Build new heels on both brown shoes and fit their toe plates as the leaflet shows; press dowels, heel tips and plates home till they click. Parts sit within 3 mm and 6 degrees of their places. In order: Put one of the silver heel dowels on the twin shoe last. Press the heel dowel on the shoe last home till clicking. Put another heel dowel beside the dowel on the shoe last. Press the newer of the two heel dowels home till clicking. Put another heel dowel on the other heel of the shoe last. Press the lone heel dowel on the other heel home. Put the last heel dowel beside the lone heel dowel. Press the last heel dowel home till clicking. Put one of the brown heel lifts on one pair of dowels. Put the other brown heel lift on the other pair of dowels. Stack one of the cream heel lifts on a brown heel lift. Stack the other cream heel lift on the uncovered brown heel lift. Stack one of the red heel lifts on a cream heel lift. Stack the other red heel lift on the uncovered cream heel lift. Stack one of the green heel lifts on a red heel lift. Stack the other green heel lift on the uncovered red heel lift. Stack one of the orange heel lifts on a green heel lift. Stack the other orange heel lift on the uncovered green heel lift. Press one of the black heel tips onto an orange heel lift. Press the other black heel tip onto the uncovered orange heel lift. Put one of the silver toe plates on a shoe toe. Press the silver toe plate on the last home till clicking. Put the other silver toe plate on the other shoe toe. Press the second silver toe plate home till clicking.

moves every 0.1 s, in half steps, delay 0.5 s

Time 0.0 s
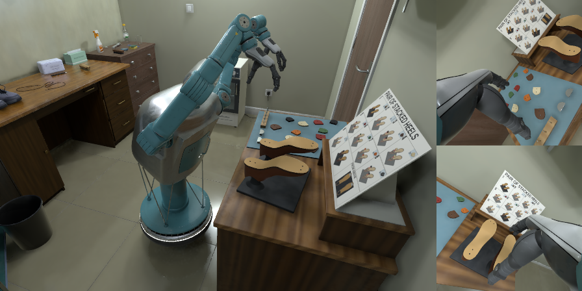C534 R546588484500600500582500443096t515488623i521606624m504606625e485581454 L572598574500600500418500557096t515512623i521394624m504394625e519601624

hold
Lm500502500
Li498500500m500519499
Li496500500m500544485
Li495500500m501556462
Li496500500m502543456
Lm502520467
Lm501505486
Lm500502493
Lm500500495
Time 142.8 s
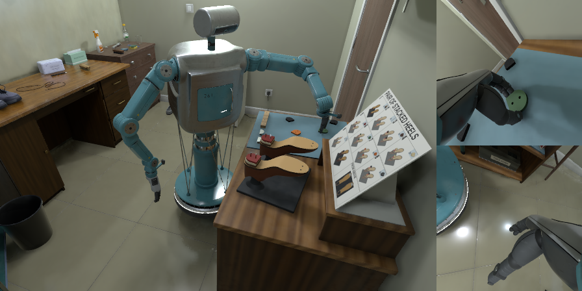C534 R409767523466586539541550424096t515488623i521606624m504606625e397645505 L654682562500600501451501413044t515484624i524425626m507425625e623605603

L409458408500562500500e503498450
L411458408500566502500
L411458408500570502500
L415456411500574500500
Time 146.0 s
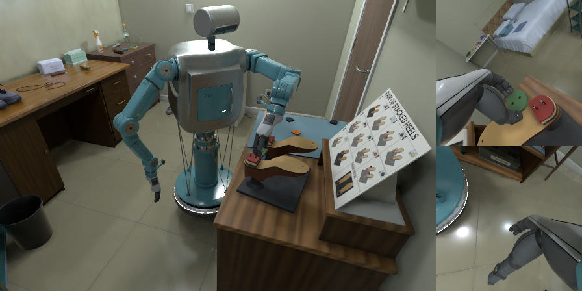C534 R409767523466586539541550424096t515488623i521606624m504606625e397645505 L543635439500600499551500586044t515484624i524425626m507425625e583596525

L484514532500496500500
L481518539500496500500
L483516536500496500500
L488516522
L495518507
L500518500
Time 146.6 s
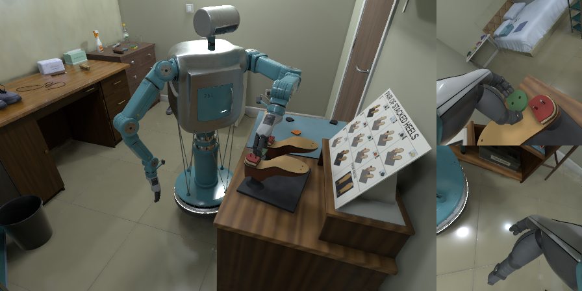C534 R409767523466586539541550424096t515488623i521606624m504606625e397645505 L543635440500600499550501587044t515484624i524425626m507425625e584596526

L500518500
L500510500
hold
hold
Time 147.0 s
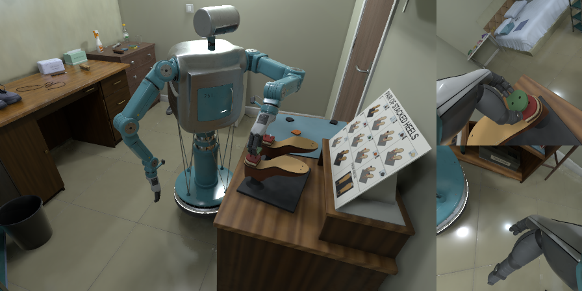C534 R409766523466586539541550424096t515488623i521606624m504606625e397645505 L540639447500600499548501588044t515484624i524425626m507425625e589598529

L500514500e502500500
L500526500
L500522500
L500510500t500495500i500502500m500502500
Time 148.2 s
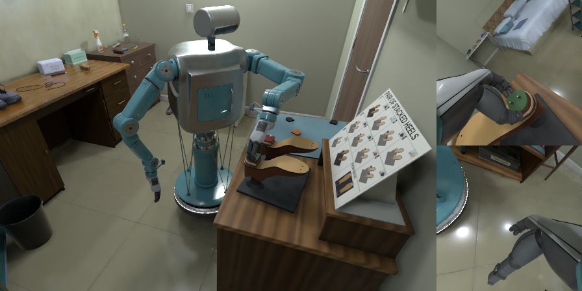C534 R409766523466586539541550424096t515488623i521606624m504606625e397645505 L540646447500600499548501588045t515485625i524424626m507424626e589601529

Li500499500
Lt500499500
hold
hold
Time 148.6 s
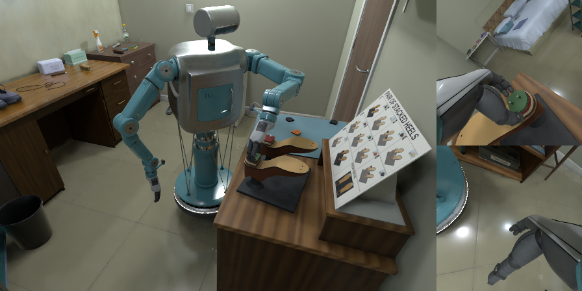C534 R409767523466586539541550424096t515488623i521606624m504606625e397645505 L540646447500600499548501588051t515487625i524421626m507421626e589601529

L500472500
L505444505500498500500
L527442529500494500500
L557462557500488500500
L583478580500480500500e586486575
L593488594502474502500t500501500e591488594
L597494601502468502500
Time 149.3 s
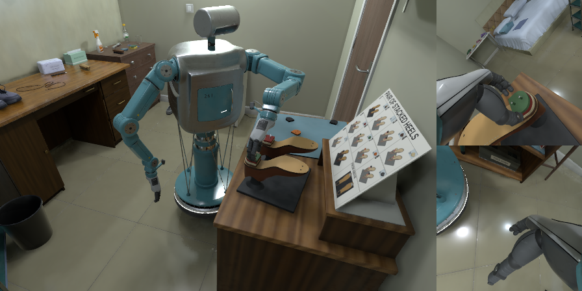C534 R409767523466586539541550424096t515488623i521606624m504606625e397645505 L540643447500600499548501588052t515487625i524420626m507420626e589601529

L599500602502466500500
L599502602502464500500
L597504601502460500500i500499500m500499500
L597508601502458500500e542496624
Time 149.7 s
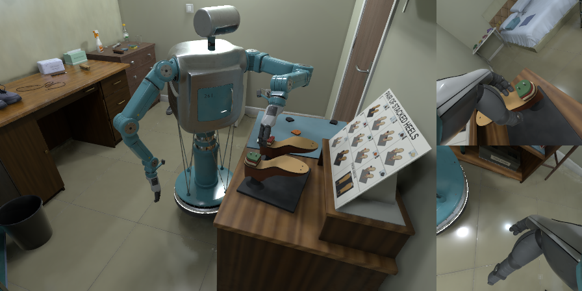C534 R409766523466586539541550424096t515488623i521606624m504606625e397645505 L552635459501600498538501592052t515487625i524420626m507420626e601596538

L598516599502460500500e530496623
L596530597502460500500e518502621
L593544594502460500500
L592560586502462500500
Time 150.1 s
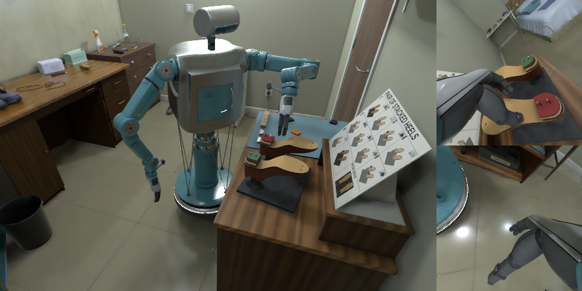C534 R409767523466586539541550424096t515488623i521606624m504606625e397645505 L573635480500600498514502599053t515487625i524420626m507420626e617596561

L592570576502466500500
L601570557502468500500
L615564537500472500500
L627554517500478500500
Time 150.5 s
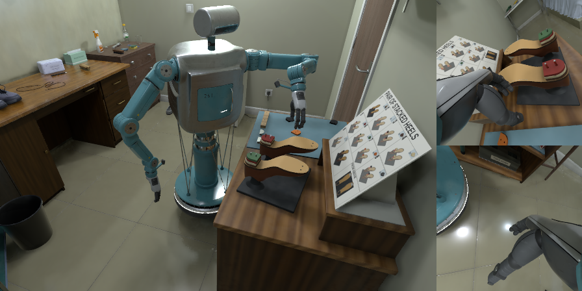C534 R409767523466586539541550424096t515488623i521606624m504606625e397645505 L593639500500600499485501599053t515487625i524419626m507419626e624596586

L632546502500486500500
L634538492500492498500
L633536486
L633534484e506512454
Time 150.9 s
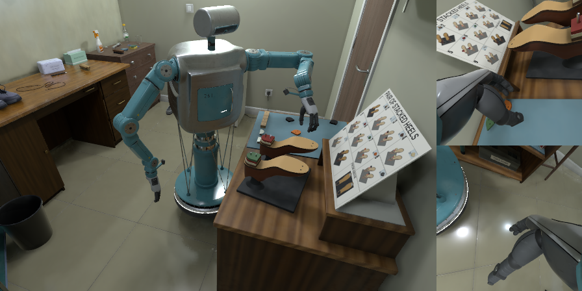C534 R409766523466586539541550424096t515488623i521606624m504606625e397645505 L613653514500600499461501592053t515487625i524419626m507419626e623598607

L629534485e506512444
L604526487
L569518490
L534508494
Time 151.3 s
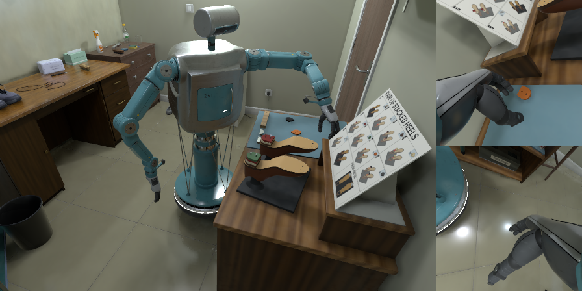C534 R409766523466586539541550424096t515488623i521606624m504606625e397645505 L640662515500600500453500588053t515487625i524419626m507419626e622599608

hold
hold
hold
hold
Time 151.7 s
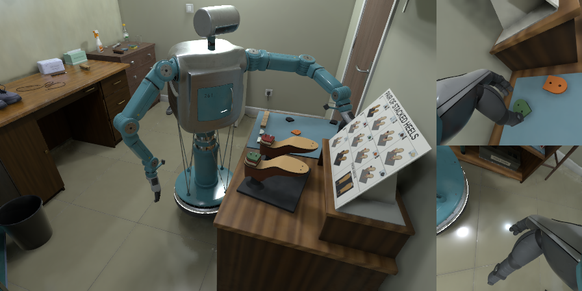C534 R409767523466586539541550424096t515488623i521606624m504606625e397645505 L664669512499600500453500588053t515487625i524419626m507419626e624602598

L501520496500498500500
L499538494500496500500
L499550496500496500500
L500546500500496500500
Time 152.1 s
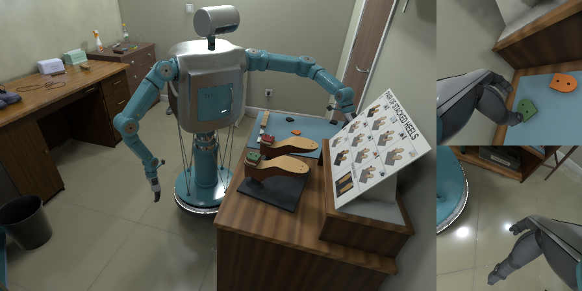C534 R409766523466586539541550424096t515488623i521606624m504606625e397645505 L667669512500600499453500588053t515487625i524419626m507419626e624603595

L500538502
L500526500
L500518500
L500512498
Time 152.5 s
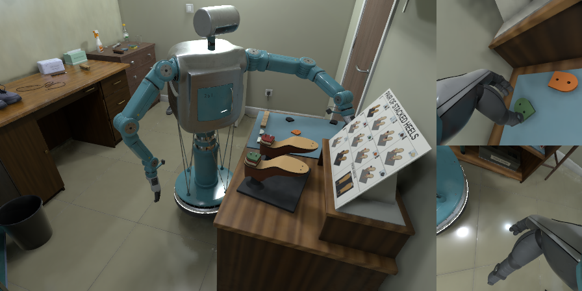C534 R409767523466586539541550424096t515488623i521606624m504606625e397645505 L667674511500600500451500587053t515487625i524419626m507419626e623605594

hold
L500502500
Lt501501500
hold
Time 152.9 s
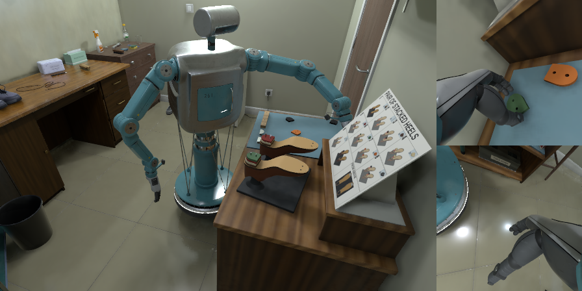C534 R409767523466586539541550424096t515488623i521606624m504606625e397645505 L667682511500600500450500587053t515487625i524419626m507419626e623608592

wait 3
L500502502
hold
hold
Lt500501499m499499499
hold
hold
L500504500t500501500
L500506500t500500501i500499500m500500501
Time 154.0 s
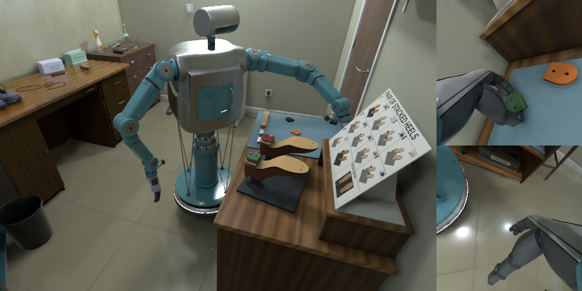C534 R409767523466586539541550424096t515488623i521606624m504606625e397645505 L667683511500600500450500587054t515488624i524419626m506418625e623608591

hold
Li499499500
Lt500499500m501501500
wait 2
Lt500495500i501505500m500505500
hold
Lm500505500
Lt500495500i500506500m500505500
Li500506500m500505500
Lt500499500i500506500m500505500
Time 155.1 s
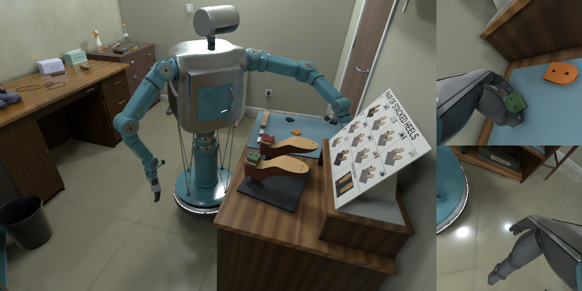C534 R409767523466586539541550424096t515488623i521606624m504606625e397645505 L667683511500600500450500587055t515489624i523418626m507418625e623608591

Li500503500m500501500
Lt500495499i499502499m500501499
Lt500493499i499502499m500501499
Lt500492499i499503499m500502499
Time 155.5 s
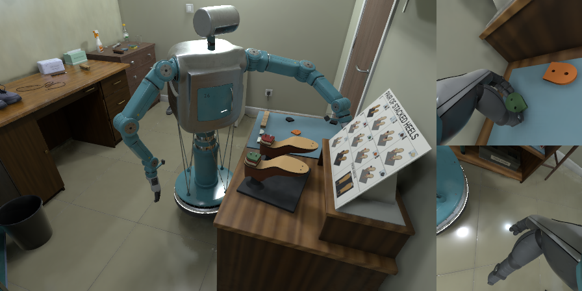C534 R409767523466586539541550424096t515488623i521606624m504606625e397645505 L666683511500600500450500587048t515487624i524425626m507424625e623608591

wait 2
L502494500
L502472500
L482454501
L444454506
L411460510
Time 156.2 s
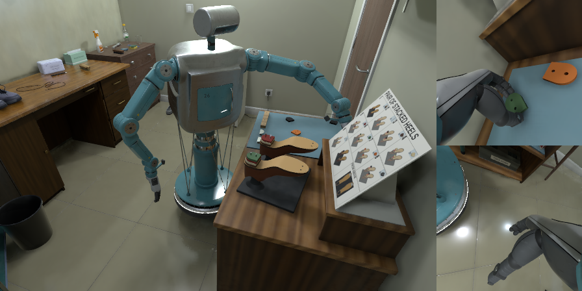C534 R409767523466586539541550424096t515488623i521606624m504606625e397645505 L666683511500600500450500587046t515487624i524427625m507426625e623608591

L390460512
L382456513
L378454512
L378454510500510502500
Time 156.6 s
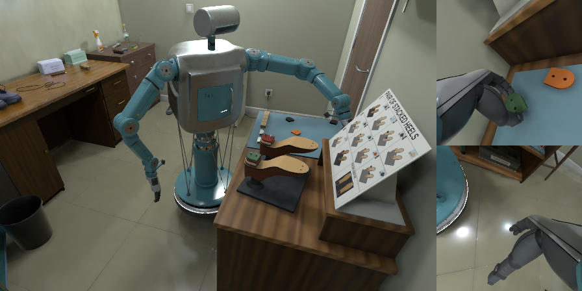C534 R409766523466586539541550424096t515488623i521606624m504606625e397645505 L664677511500600500450500587046t515487624i524427625m507426625e623606594

L379454508502528502500
L387454504502548502500
L399454498502564500500
L413456488500572502500
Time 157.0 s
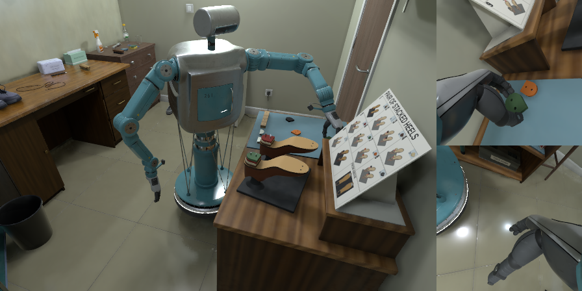C534 R409766523466586539541550424096t515488623i521606624m504606625e397645505 L641668514501600499450501587046t515487624i524427625m507426625e623601605

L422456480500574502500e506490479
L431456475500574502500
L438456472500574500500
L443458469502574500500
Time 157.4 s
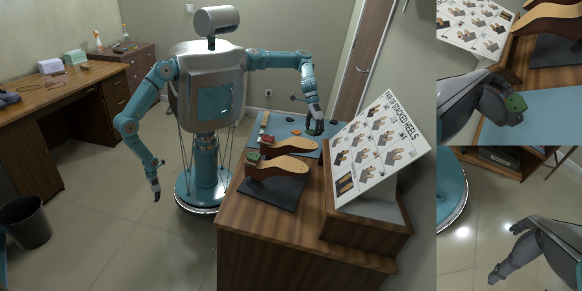C534 R409766523466586539541550424096t515488623i521606624m504606625e397645505 L617659516500600499472501596046t515487624i524427625m507426625e622599610

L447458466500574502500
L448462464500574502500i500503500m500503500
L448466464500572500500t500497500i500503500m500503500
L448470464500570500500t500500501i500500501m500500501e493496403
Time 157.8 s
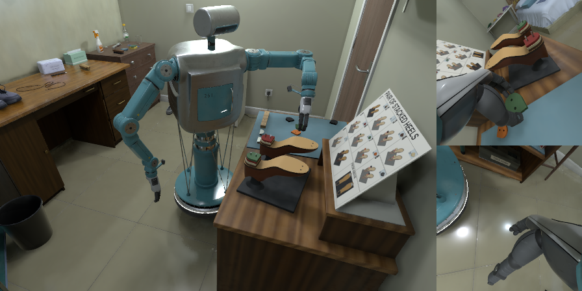C534 R409766523466586539541550424096t515488623i521606624m504606625e397645505 L602650512500600499523501597046t515487624i524427625m507426625e623597607

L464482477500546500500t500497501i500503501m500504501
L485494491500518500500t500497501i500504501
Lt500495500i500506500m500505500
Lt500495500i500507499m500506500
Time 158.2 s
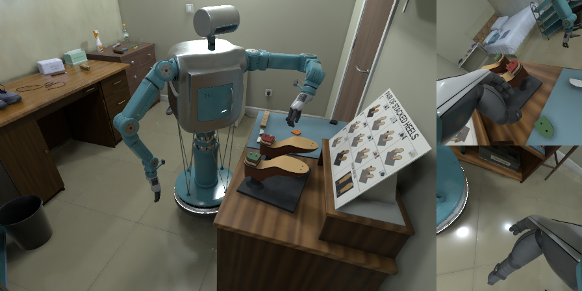C534 R409766523466586539541550424096t515488623i521606624m504606625e397645505 L591641506500600500569501572037t515481623i523430625m507428625e624597593

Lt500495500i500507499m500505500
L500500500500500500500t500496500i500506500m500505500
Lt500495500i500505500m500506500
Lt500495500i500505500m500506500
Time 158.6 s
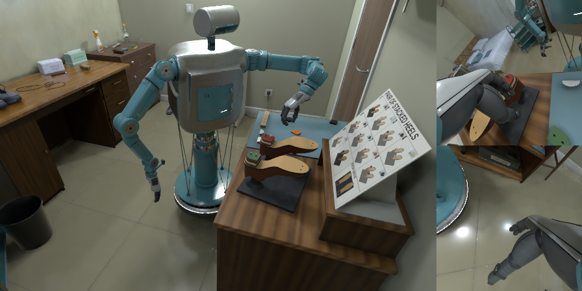C534 R409766523466586539541550424096t515488623i521606624m504606625e397645505 L585638502499600500586501551030t515478624i523433626m507432626e623597580

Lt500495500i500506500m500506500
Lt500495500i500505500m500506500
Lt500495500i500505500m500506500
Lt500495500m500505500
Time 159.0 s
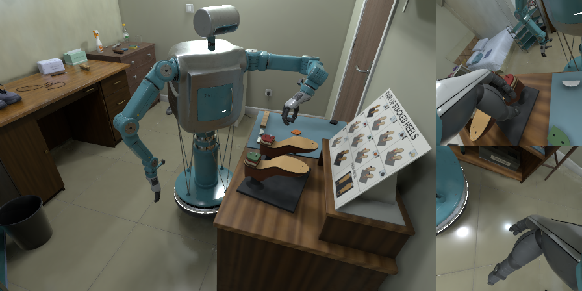C534 R409766523466586539541550424096t515488623i521606624m504606625e397645505 L585638502499600500586501551018t515473624i524441626m506438625e623597580

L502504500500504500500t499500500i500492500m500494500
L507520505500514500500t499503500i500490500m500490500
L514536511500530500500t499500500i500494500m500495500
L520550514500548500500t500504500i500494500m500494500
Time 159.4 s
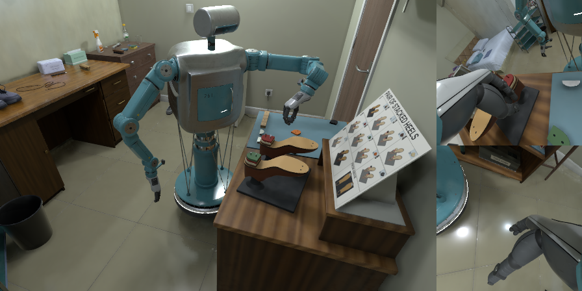C534 R409766523466586539541550424096t515488623i521606624m504606625e397645505 L585638502499600500586501551006t516467624i524447626m507445626e623597580

L524556515500560500500t500502500i500498500m500498500
L522554514500566500500t500508500i500492500m500492500
L522550514500568498500t500502500i500498500m500499500
L520550514500568498500t500506500i500494500m500494500e484512454
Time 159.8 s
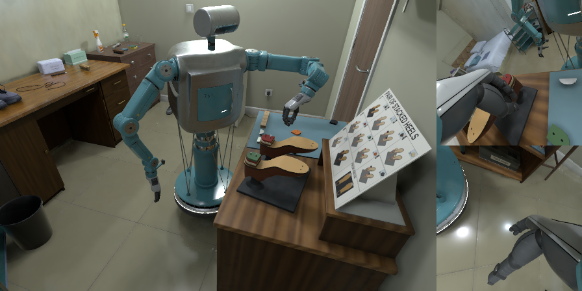C534 R409767523466586539541550424096t515488623i521606624m504606625e397645505 L586641503499600500589501545010t515466624i524442626m507441626e623598580

L521552516500568498500t500509500i500491500m500491500
L523554516500568498500t500515500i500485500m500485500
L523558516500564498500t500513500i500487500m500487500
L520550514500550500500
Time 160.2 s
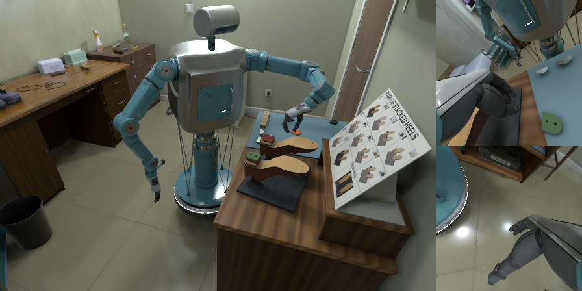C534 R409766523466586539541550424096t515488623i521606624m504606625e397645505 L590652506499600500600501504019t515470625i524436626m507436626e621603574

L514538511500534500500
L507520505
L502506500
hold
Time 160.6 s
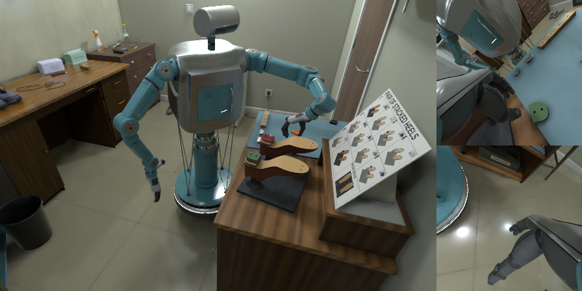C534 R409766523466586539541550424096t515488623i521606624m504606625e397645505 L595663509499600500590501456041t515481625i524425626m507425626e618607565

hold
L500500500
hold
hold
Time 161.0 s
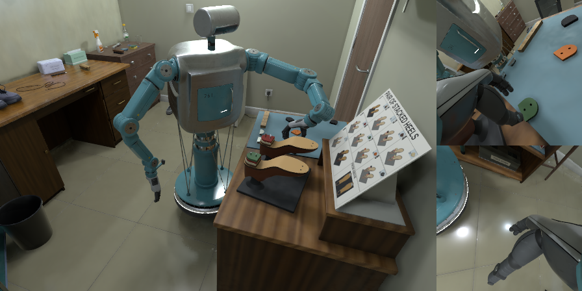C534 R409766523466586539541550424096t515488623i521606624m504606625e397645505 L597669511499600500579501439052t515487625i524420626m507419626e615610561

hold
hold
L502500500
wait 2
L500502500500502500500
L502520500
L504538501
L502548500498500498500
L500546500e495512495
L500538500
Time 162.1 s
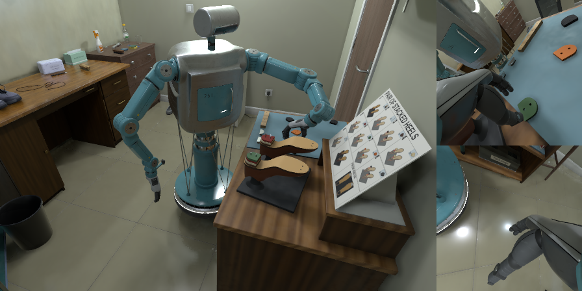C534 R409766523466586539541550424096t515488623i521606624m504606625e397645505 L598669511499600500579501439052t515487625i524420626m507419626e615610561

L500528500
L500520500
L500512500
hold
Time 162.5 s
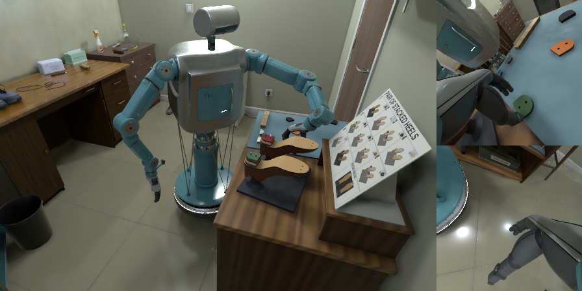C534 R409767523466586539541550424096t515488623i521606624m504606625e397645505 L598676511500600500579500439052t515487625i524420626m507419626e614613560

hold
Lt500494500i500505500m500505500
hold
Li500505500m500505500
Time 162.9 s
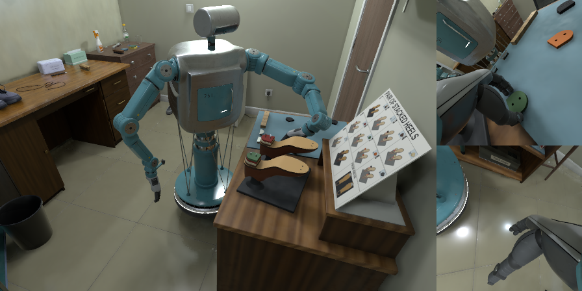C534 R409766523466586539541550424096t515488623i521606624m504606625e397645505 L598682511500600500579500439052t515487625i524420626m507419626e613615559

Lt501500500i500506500
Lt501497499i500502499
Lt501494499i500503499m500503499
Lt500493499
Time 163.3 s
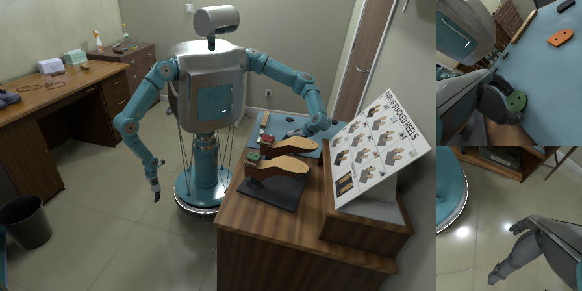C534 R409767523466586539541550424096t515488623i521606624m504606625e397645505 L598682511500600500579500439049t515485625i524421626m507421625e613615559

hold
L502490500
L502468500
L495442495500492500500
L484422485500476500500
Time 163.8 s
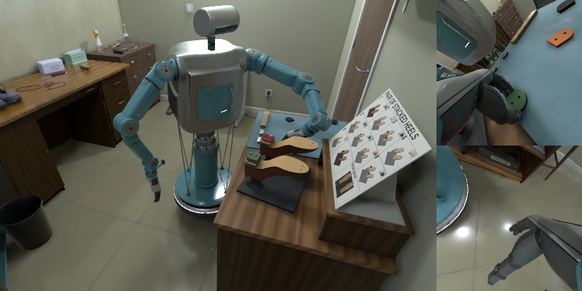C534 R409767523466586539541550424096t515488623i521606624m504606625e397645505 L598682511500600500579500439045t515483624i524423625m507423625e613615559

L478410478500458500500
L474402475500444500500e520460524
L474402477502434502500e521458532
L474406477502430502500
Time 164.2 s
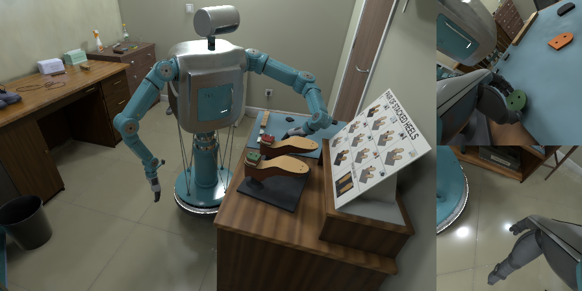C534 R409767523466586539541550424096t515488623i521606624m504606625e397645505 L598678511500600500579500439044t515483624i524423625m507424625e614614560

L474412477500430502500
L472420475500430502500
L465430467500430502500
L455444457500430502500
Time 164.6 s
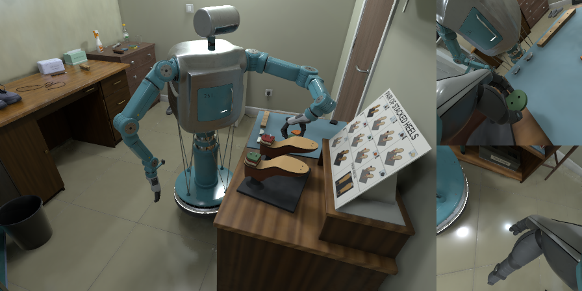C534 R409767523466586539541550424096t515488623i521606624m504606625e397645505 L593659506501600500594499467044t515483624i524423625m507424625e617607563

L442462449500430502500e501474496
L434478439500430502500
L427492432500432500500
L418498424498434500500
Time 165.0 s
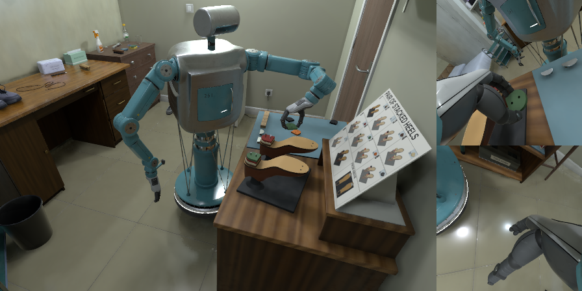C534 R409767523466586539541550424096t515488623i521606624m504606625e397645505 L588642501501600500599499517044t515483624i524423625m507424625e620600570

L423502431498444502500
L441504446498462502500
L465504467500480500500
L486502485500492500500e491490484
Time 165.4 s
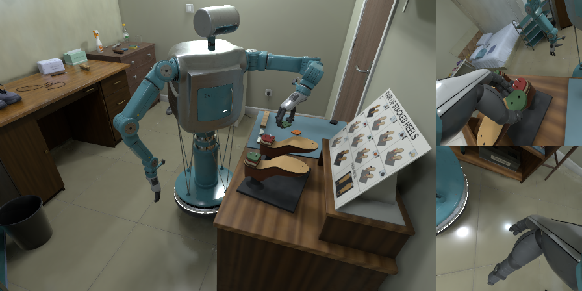C534 R409767523466586539541550424096t515488623i521606624m504606625e397645505 L575635490500600501578499562044t515483624i524423625m507424625e621595570

hold
hold
L500502500498500500500
hold
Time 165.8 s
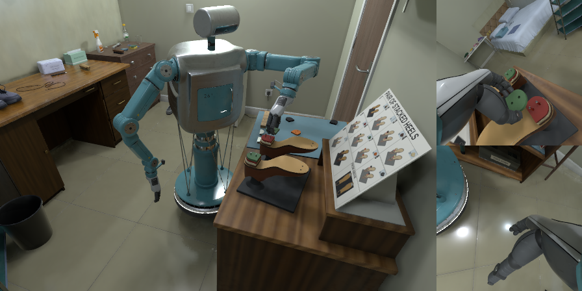C534 R409767523466586539541550424096t515488623i521606624m504606625e397645505 L562635477500600500553500585044t515483624i524423625m507424625e616592558

hold
hold
L499506518
L500514535502498500500
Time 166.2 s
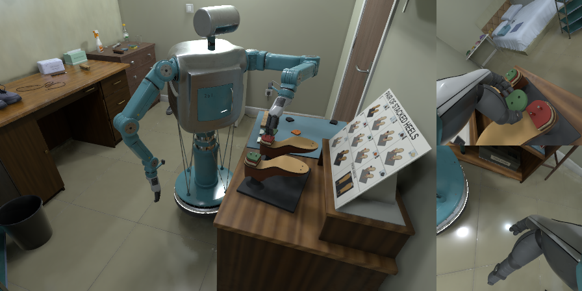C534 R409766523466586539541550424096t515488623i521606624m504606625e397645505 L561635476500600500551500586044t515483624i524423625m507424625e614591556

L499516540502496500500
L500516535
L498518522
L501520508
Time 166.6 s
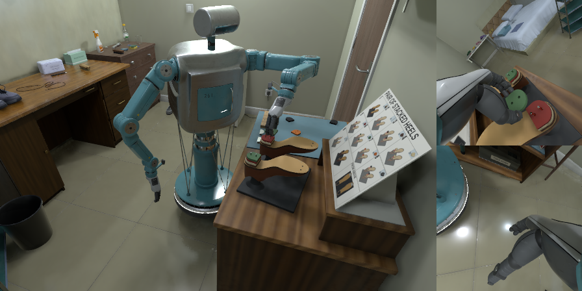C534 R409767523466586539541550424096t515488623i521606624m504606625e397645505 L561635476500600499551501586044t515483624i524423625m507424625e615591556

L500520502
L500516500
L500510500
hold
